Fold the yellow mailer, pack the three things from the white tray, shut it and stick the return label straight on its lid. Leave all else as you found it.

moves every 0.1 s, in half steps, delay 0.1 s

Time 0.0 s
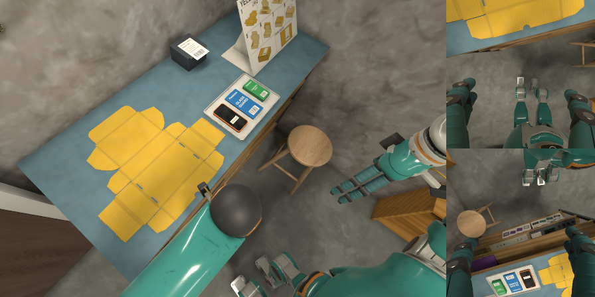C564 R589608290500600501418500443126t500425646i512574647m488574647e661570296 L511635266500600500581500558126t500575645i512426647m488426647e467591208

hold
R500492498e507478477 L500492500e497512508
R501478496502500500500e514438437 L502474498502500500500e494524519
R501462496e516408409 L502460498e497520524
R500458498e508410418 L500458498e501510520
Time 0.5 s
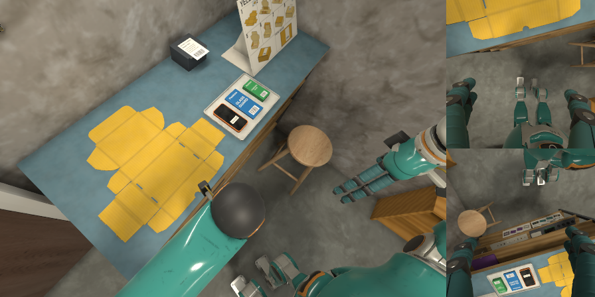C564 R590603289500600501418501443126t500425646i512574647m488574647e663558284 L512630265500600501581500558126t500575645i512426647m488426647e466595211

R500466502e503438458 L500470502e504510519
R499488506498500500500e499474494 L498492504498500500500e504524519
R497504506 L498506504e500524512
Le499514506
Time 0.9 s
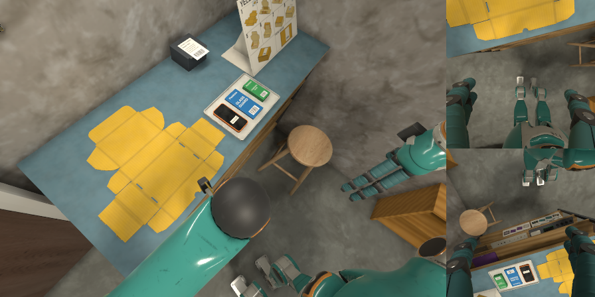C564 R589599290500600500418500443126t500425646i512574647m488574647e663550279 L511627266501600500581500558126t500575645i512426647m488426647e467598214

R500498498
L502496498
hold
B503500507
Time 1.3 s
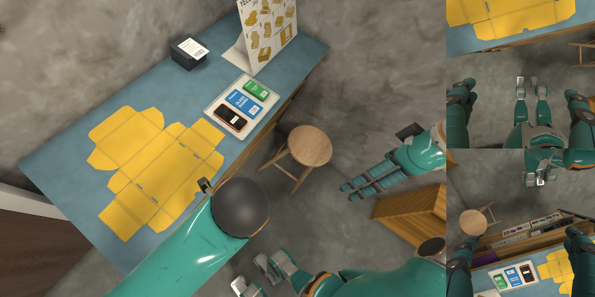C564 R589599290500600501418500443126t500425646i512574647m488574647e663550279 L511627266500600500581500558126t500575645i512426647m488426647e467599214

B509499521
B516498538
B522498553
B525498561
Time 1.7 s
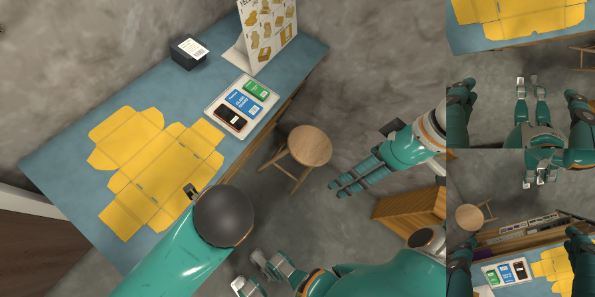C564 R577599294500600501424500435126t500425646i512574647m488574647e651550291 L502626262500600500575500566126t500575645i512426647m488426647e463599206

B526498562
B523498556
B517498542
B510499525
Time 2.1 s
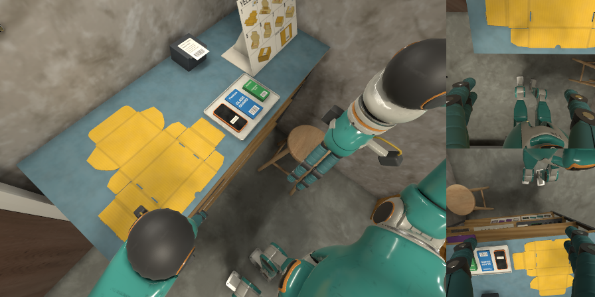C564 R555599298500600501436500423126t500425646i512574647m488574647e629550307 L486627254501600500563500578126t500575645i512426647m488426647e458599192

hold
hold
hold
hold
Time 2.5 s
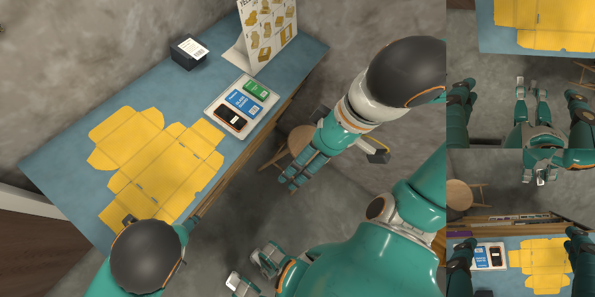C564 R554599298500600501437500422126t500425646i512574647m488574647e627550308 L486626252500600500562500579126t500575645i512426647m488426647e457599191

hold
hold
hold
hold
hold
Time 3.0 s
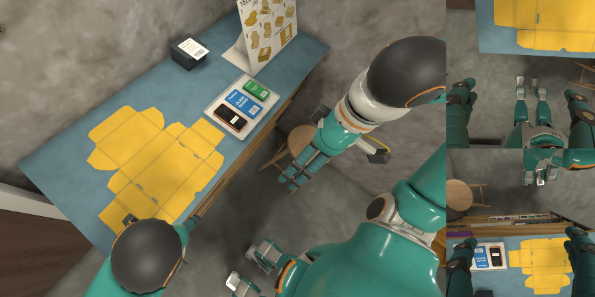C564 R554599298500600501437500422126t500425646i512574647m488574647e627550308 L486627252500600500562500579126t500575645i512426647m488426647e457599191

R498502498498498502500
R497502496493496505500e508502501
R495502491489496509500
R491502489484494512500e518506504
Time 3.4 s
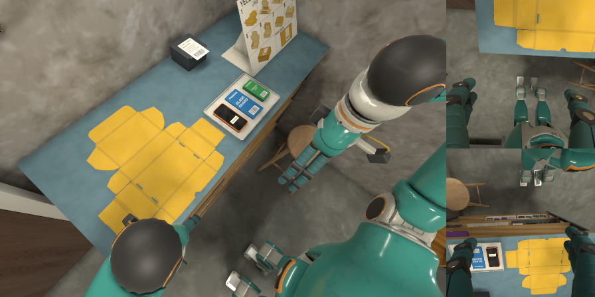C564 R553600297496600496439494421126t500425646i512574647m488574647e628551309 L486627252500600500562500579126t500575645i512426647m488426647e457599191

R488500486480492518500e522508503
R486498484477490521500e526510505
R482496482475490525500e529514510
R478490481472490531500e531516512
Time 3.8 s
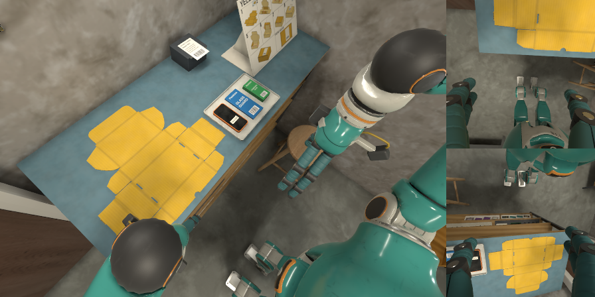C564 R549599293482596479447472420126t500425646i512574647m488574647e634553310 L486626252500600500562500579126t500575645i512426647m488426647e457599191

R474484483469490536500e533520512
R470478484467492540500e534524514
R465470488466496544500e534528516
R462460495467498550500e536532519
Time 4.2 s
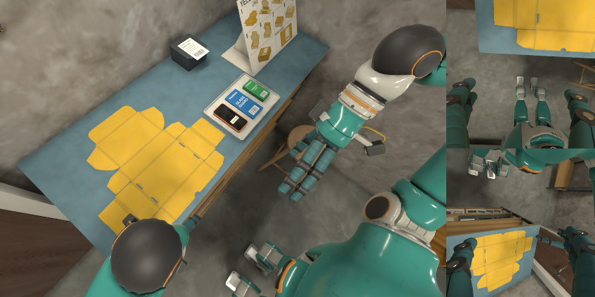C564 R542594288457579455466440428126t500425646i512574647m488574647e641558313 L486627252500600500562500579126t500575645i512426647m488426647e457599191

R461454505467502552500e535534523
R460448515467508554500e535538525
R460446529469516555500e533542526
R460450545469522553500e529546528
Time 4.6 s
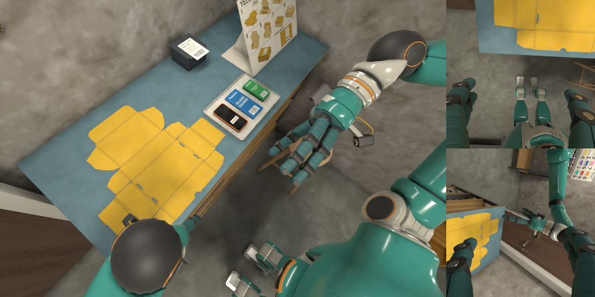C564 R532582291429543444492416446126t500425646i512574647m488574647e648566318 L486627252500600500562500579126t500575645i512426647m488426647e457599191

R462458562472528549500e523548529
R462474576473536541500e518550533
R463492584474542533500e512550534
R465516588477544521500e504550535
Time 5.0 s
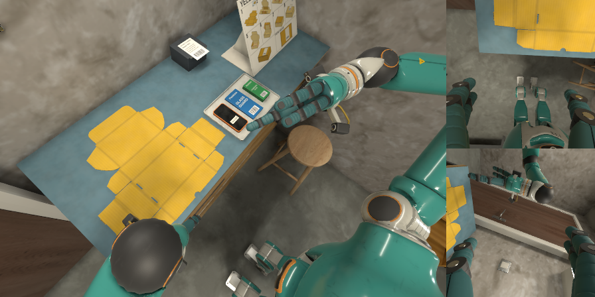C564 R524575307408506460509407464126t500425646i512574647m488574647e652576325 L486626252500600500562500579126t500575645i512426647m488426647e457599191

R467544588479546507500e495550536
R467568583482546496500e489548535
R469588569486542482500e481544536
R471602555489536472500e471542537
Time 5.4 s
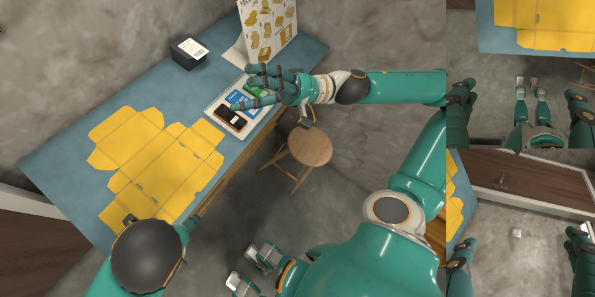C564 R517590326400505491497403476126t500425646i512574647m488574647e650587333 L486627252500600500562500579126t500575645i512426647m488426647e457599191

R475600539494530465500e465536536
R481598524497524459500e459530533
R487592510500516456500e454520528
R492586499504510452500
